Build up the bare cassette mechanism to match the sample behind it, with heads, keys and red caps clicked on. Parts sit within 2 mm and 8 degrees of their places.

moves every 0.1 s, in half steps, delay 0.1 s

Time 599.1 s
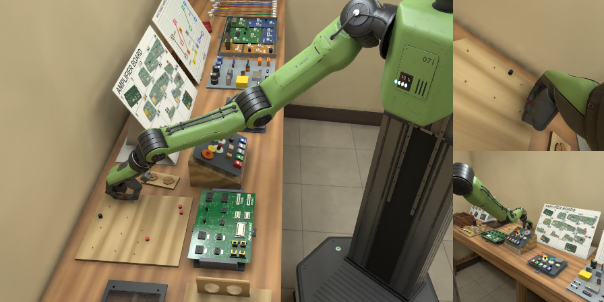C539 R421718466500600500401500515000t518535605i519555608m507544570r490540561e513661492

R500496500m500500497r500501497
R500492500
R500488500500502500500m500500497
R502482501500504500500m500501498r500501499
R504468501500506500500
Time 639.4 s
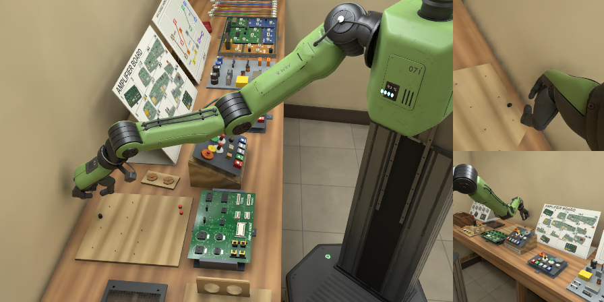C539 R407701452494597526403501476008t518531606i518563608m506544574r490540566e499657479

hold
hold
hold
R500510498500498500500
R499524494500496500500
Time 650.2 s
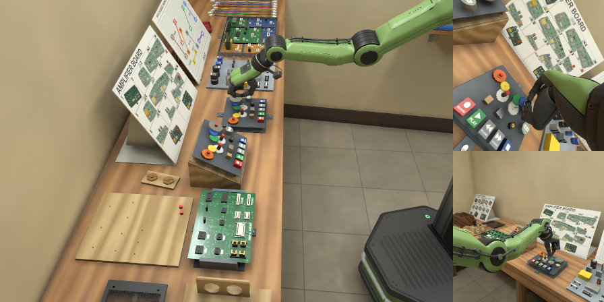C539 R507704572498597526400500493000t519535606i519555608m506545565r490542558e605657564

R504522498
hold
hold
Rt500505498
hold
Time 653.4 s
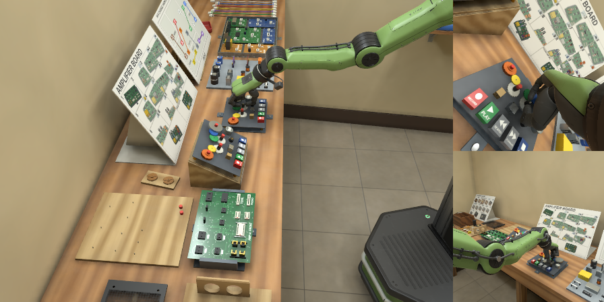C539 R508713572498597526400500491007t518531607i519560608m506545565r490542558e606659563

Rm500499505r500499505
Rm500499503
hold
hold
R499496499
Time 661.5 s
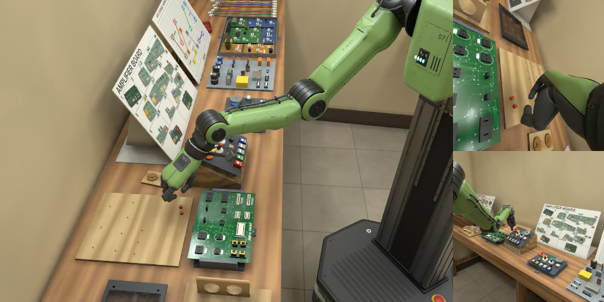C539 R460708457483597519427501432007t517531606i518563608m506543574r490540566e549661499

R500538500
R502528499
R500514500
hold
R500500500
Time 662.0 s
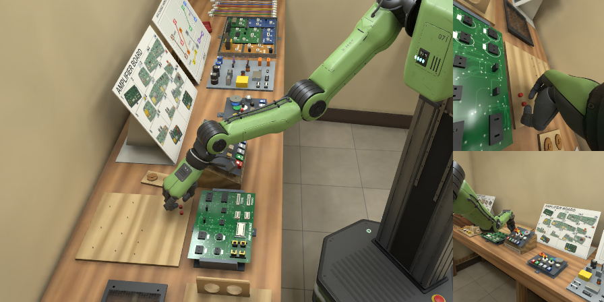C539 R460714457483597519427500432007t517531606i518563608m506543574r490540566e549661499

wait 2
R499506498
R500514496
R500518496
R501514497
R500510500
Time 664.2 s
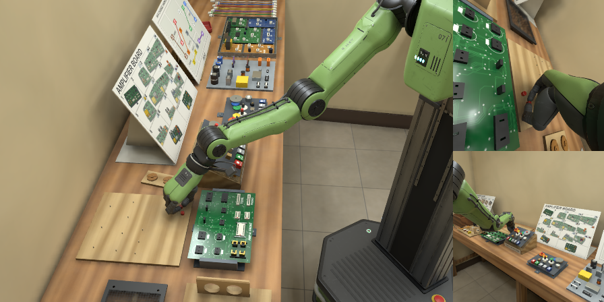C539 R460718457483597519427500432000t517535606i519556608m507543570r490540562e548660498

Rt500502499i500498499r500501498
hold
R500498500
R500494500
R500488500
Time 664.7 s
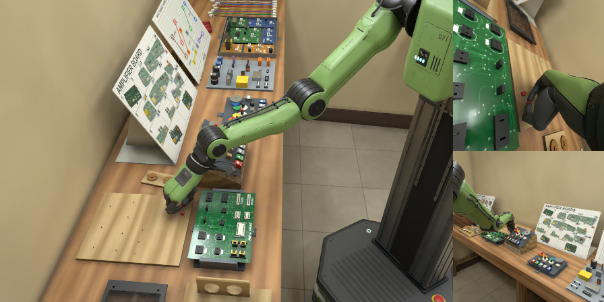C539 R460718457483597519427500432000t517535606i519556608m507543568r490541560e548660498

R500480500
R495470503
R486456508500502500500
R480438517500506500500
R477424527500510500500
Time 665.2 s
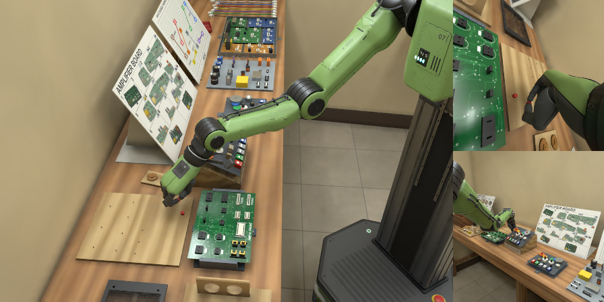C539 R458710458483597519426500433000t517535606i519556608m507543568r490541560e548660499

R480414544500514500500
R483412558500516500500
R489418573500520500500
R496426585500524500500
R504438595500526500500
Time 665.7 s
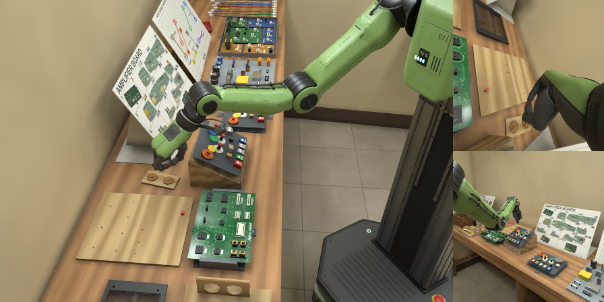C539 R454687474486597521416500446000t517535606i519556608m507543568r490541560e544659507

R511448598502528499500
R516460604502530499500t501503499i501497499
R520466606500534500500
R526476608500536500500m500501499r500501499
R530482607502538499500t500504499i500496498m500501498r500501498
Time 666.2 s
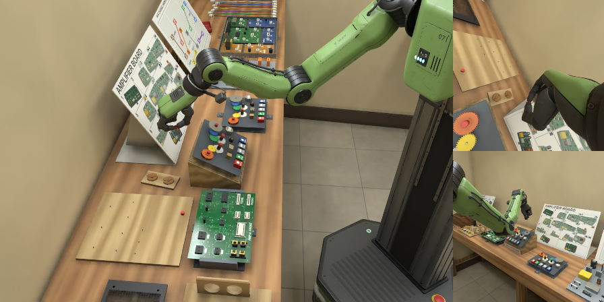C539 R458677497491597524405499468000t518535606i519555608m507543568r490541560e544662519

R533490604502538499500
R534496598502538499500m500500498
R535502593502538499500r500500499
R535506588502538499500
R537510583500540500500
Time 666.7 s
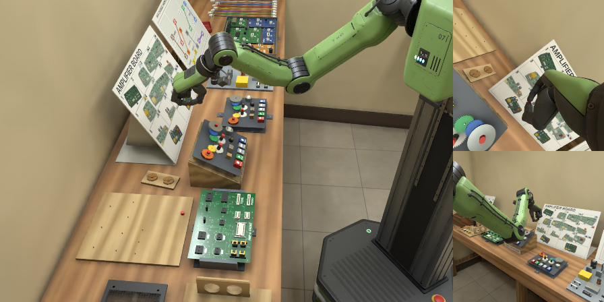C539 R467676522500597526400500501000t517535607i519555608m507544565r490542558e548665538

R538514577500540500500
R541520574502538499500
R540524569502538499500
R543530563502540499500
R547534556500538500500
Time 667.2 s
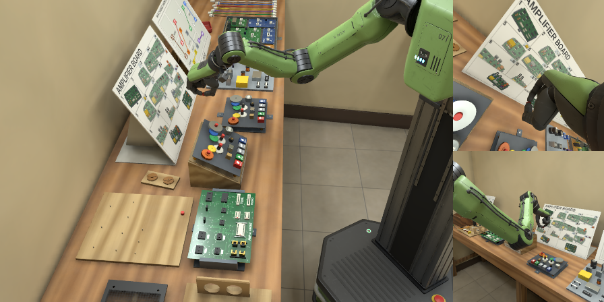C539 R479682542510597523408500539000t517535607i519555608m507544565r490542557e555666555

R550544547502536499500
R553550539502530499500
R548550523502518499500
R539544507500508500500
R523528500
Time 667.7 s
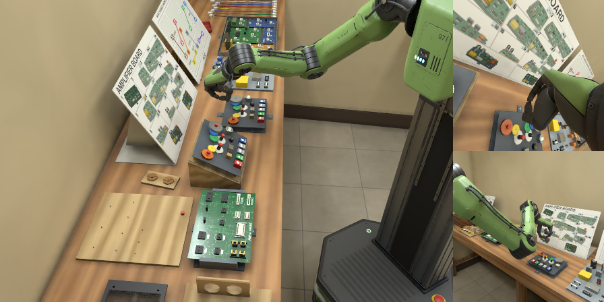C539 R491694550514597521418500557000t517535607i519555608m507544565r490542557e565669564

hold
hold
hold
hold
B499500499
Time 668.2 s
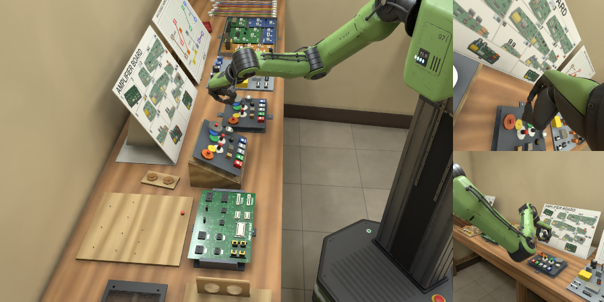C539 R492695550515597521418500557000t517535607i519555608m507544565r490542557e566669564

B490500493
B475500483
B460501478
B454500479
B459500482
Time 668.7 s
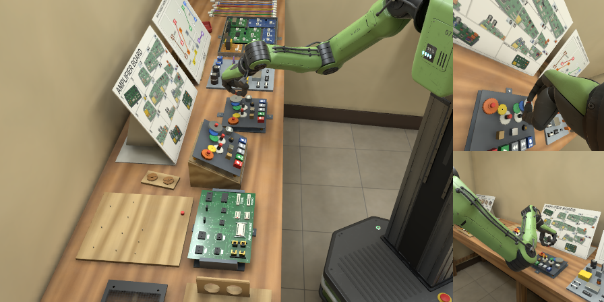C539 R510695569516597520423500564000t517535607i519555608m507544565r490542557e584669576

B472499490
hold
hold
hold
hold
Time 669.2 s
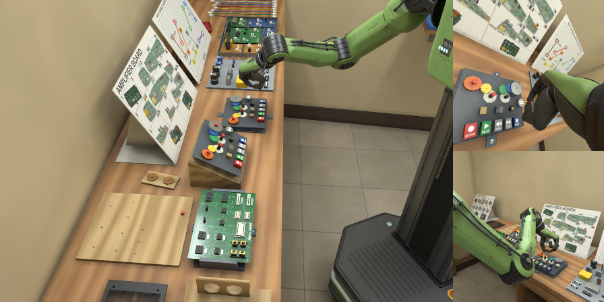C539 R517695572516597519424500565000t517535607i519555608m507544565r490542557e592669580

hold
hold
hold
hold
hold
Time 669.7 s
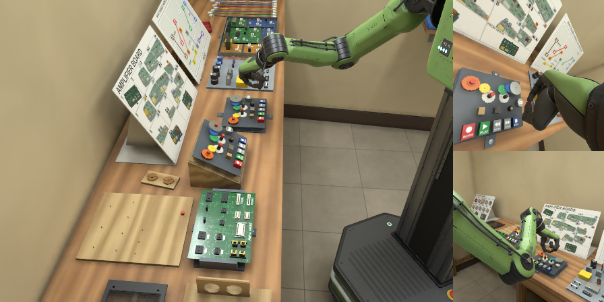C539 R517695573517597519424500565000t517535607i519555608m507544565r490542557e592669580

hold
R483498507 B500500500
R463500517
R446514524500494500500
R442532525500488500500
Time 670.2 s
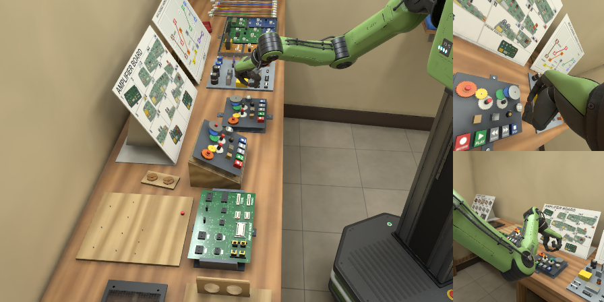C539 R511696576517597520423500564000t517535607i519555608m507544565r490542557e589668578

R454548521500484500500
R468552513500482500500
R483548507500486500500
R491536504501490502500
R497520502
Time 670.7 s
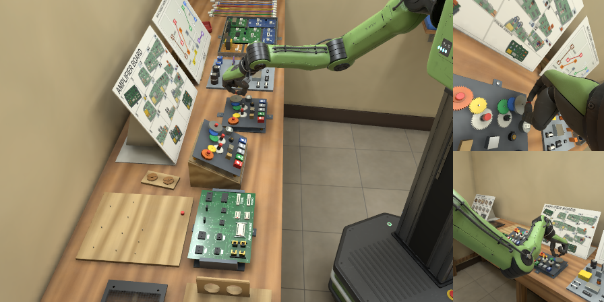C539 R503707580515597521417501555000t517535607i519555608m507544565r490542557e587668576

hold
hold
R499498498500500500500
hold
hold
R500502500500498500500
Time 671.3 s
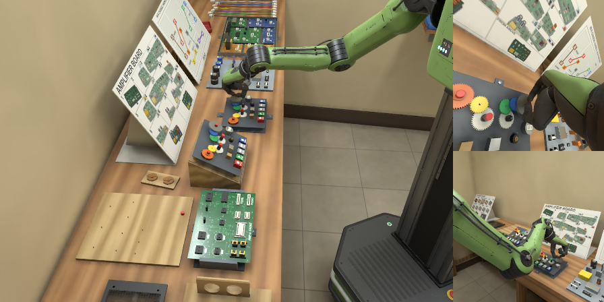C539 R503708580514597522416500554000t517535607i519555608m507544565r490542557e588669576

R500504500
R500508500500496500500
R499508498
R500506500
R500504500
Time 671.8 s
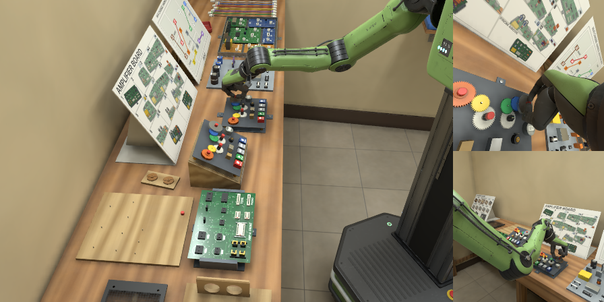C539 R502710580514597522415500552000t517535607i519555608m507544565r490542557e589669576

hold
hold
hold
Rt500502499i500498499
Rt500501500i500499500
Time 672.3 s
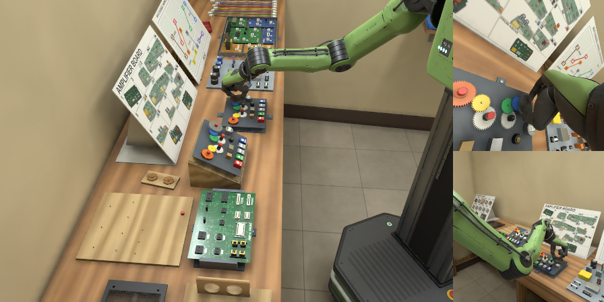C539 R502710580514597522414500552000t517535607i519555608m507544565r490542557e589669576

Rt500498500i500502500
Rt500497501i500503500
Rt500496500i499505500
Rt500496500
Rt500499500i499504500m500500502r500499502
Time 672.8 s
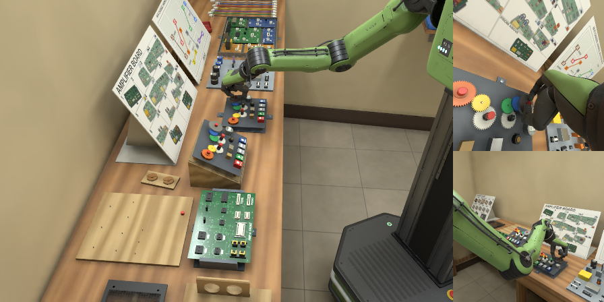C539 R502710580514597522414500552006t517531607i518560608m507544565r490542557e589669576

Rt500501500m500499505r500499505
Rm500500506r500499505
R500498500m500500506r500499505
R500494500m500500504r500499504
R500488500500502500500
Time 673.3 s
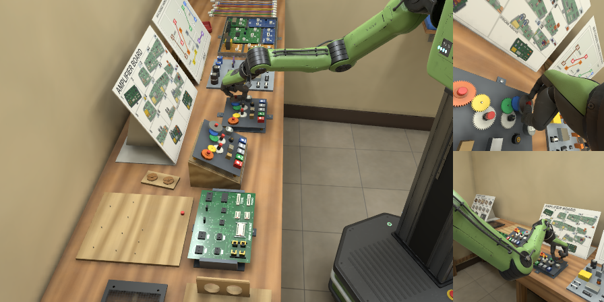C539 R502710580514597522415500552006t517532607i518562608m507544572r490540564e589669576

R502486499500504500500t500505500i501495500m499500502r500500502
R502486499
R502492499500502500500i501495500m500500501
Ri500494500
R500504500i500495500
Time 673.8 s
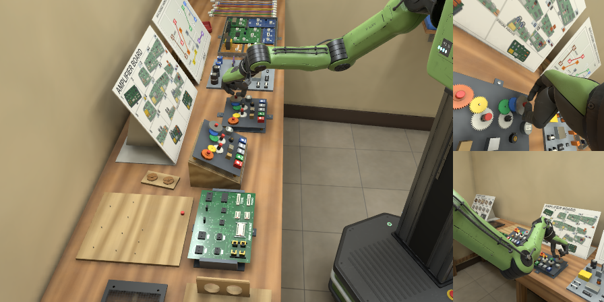C539 R503707580514597522416500554000t517537607i519557608m506543574r490540566e588669576

Rt500501499i500495499
R502506499500498500500t500502499
R502508499t500504500
R502512499500496500500t500504500
R503514500t500504500
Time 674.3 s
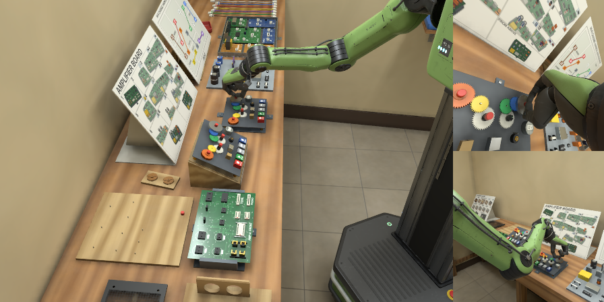C539 R503708580514597522415500553000t517539606i519552607m507543574r490540566e588669576

R504518502500498500500t500500499i500499500
R504520502500498500500t501503498i501496498m500500498r500500498
R504520502t501505497i501494497m500500497r500500497
R505520504500498497500i501493498m500500497
R505518504t502506498i501494498m500500497r500500497
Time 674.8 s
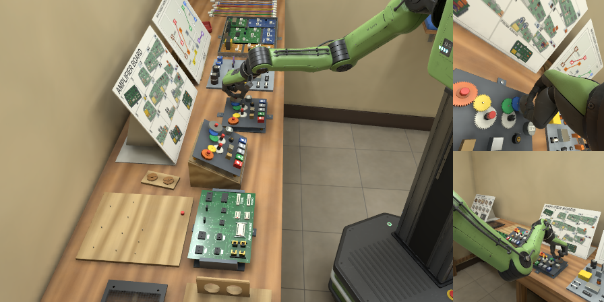C539 R502709579512597522414499551000t517541604i519552605m507543572r490540564e589669576

Rm500500497r500500497
Rm500500497
Rm500500497r500500497
hold
R507520503m500500497r500501497
R507522503500498497500
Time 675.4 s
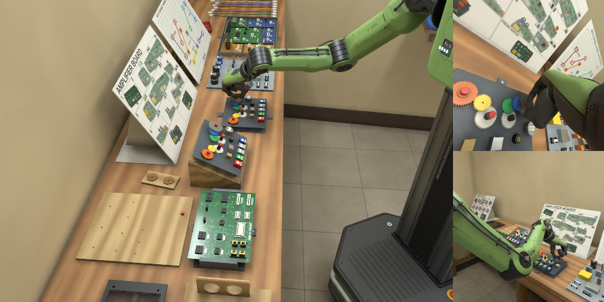C539 R502709579512597522414499550000t517541604i520552606m507544567r490540559e589669576

R508524504m500500497r500501498
R507526507500498497500m500501498r500501498
R509526509m500501498
Rr500501499
R507526510m500501499
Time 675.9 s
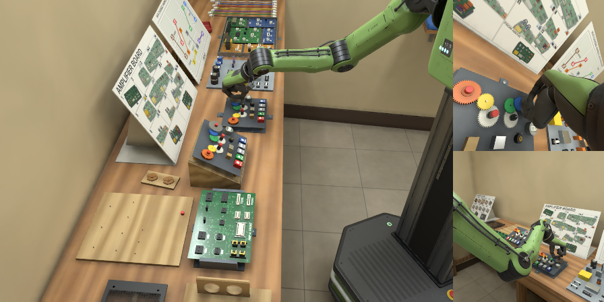C539 R502710578510597523413498549000t517541604i520552605m507544563r490542556e590670576

Rr500501500
hold
hold
R507518510499504496500
R505508511499506496500
R504498512499508496500
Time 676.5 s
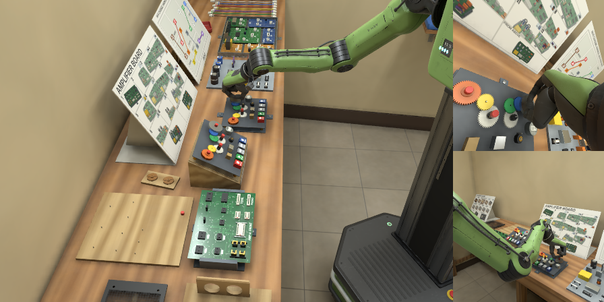C539 R502710579512597522414499550000t517541604i520551605m507545563r490543556e589670576

R503490510500508497500
R502484506
R503480500500506500500
R512478496500508500500t501502498i500499499m500499503r500499502
R526480491500508500500t500495501i499506500m500498507r500499505
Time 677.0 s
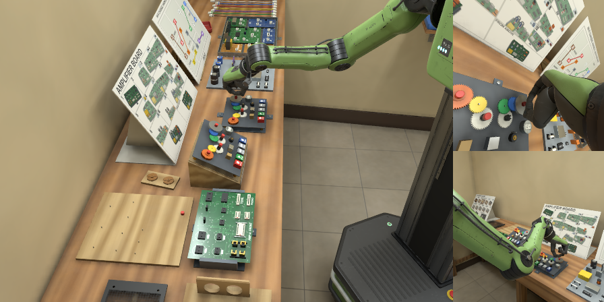C539 R504706580514597521417500556000t517541605i519551607m507545563r490543556e588669577

R545486487500510500500t500491502i498511501r500496508
R557490483500510500500t500491502i498511501r500498507
R557496483500508500500i499507501m499500502r500499505
R545498484500506500500t500497499m499500505
R526500491t500499499r500500502
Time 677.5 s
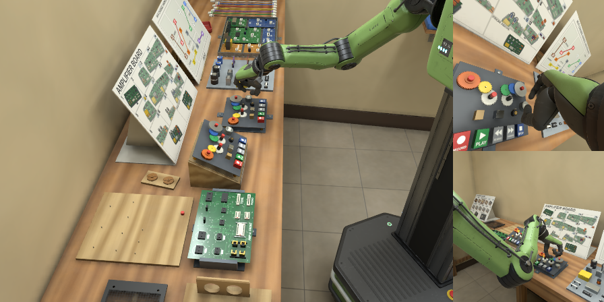C539 R515703576515597521421499561007t517531607i518563608m506543570r490540565e594670580

Rm500500502r500500501
Rm500501501
hold
B501500501
B510500511
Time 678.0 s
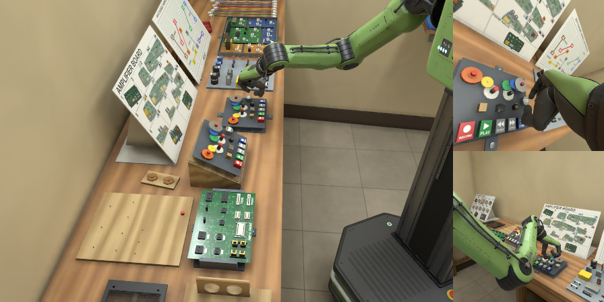C539 R517703575515597520421500562008t517531606i518564608m506544574r490540566e596670581

B525501527
R495502496 B539502544
R490506492 B546502550
R494502494 B543502546
B532501533
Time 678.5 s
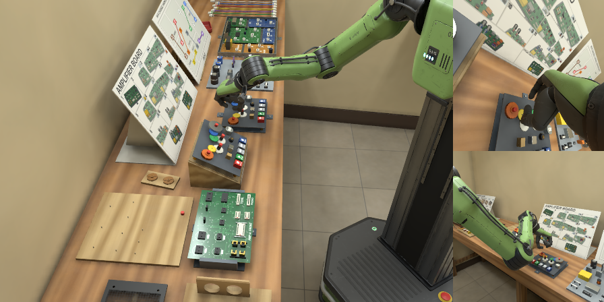C539 R491704546513597522414500550008t517531606i518564608m506544574r490540566e570671563

R506496503500500500500
R508496507
hold
hold
hold
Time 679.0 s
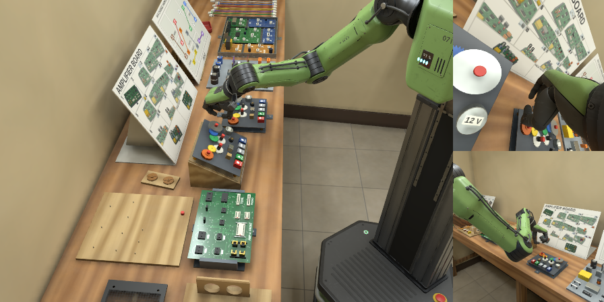C539 R489703542512597523412500548008t517531606i518564608m506544574r490540566e565670560

hold
hold
hold
hold
hold
